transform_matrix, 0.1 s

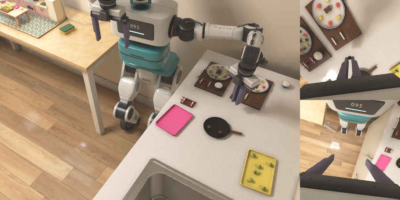R 373 4 278, 0 0 -100, 0 100 0, 128. L 293 568 63, 0 0 -100, 55 83 0, 12. Base. Camera 1239 559 991, -63 -27 -73, -40 92 0
right matrix: -1.000 0.002 -0.001 0.373 0.002 1.000 0.002 0.004 0.001 0.002 -1.000 0.278; gripper: 0.128
left matrix: -0.834 0.552 0.004 0.293 0.552 0.834 0.002 0.568 -0.002 0.004 -1.000 0.063; gripper: 0.012
base: 0.000 0.000 0.000

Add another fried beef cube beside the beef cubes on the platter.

right matrix: -1.000 0.002 0.000 0.373 0.002 1.000 0.002 0.004 0.000 0.002 -1.000 0.278
left matrix: -0.887 0.461 0.004 0.257 0.461 0.887 0.002 0.578 -0.002 0.004 -1.000 0.067; gripper: 0.011
